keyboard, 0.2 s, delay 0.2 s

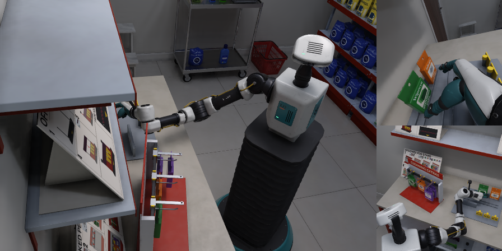R -276 1104 1333, -80 59 -11, -14 -1 99, 96, tips 16 -12 123, 24 106 124, 7 106 125, -10 41 66, -22 39 60. Base. Camera 1226, 6 65 76, 100 -10 0

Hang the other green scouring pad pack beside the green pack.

> a8 f1 s2 q1
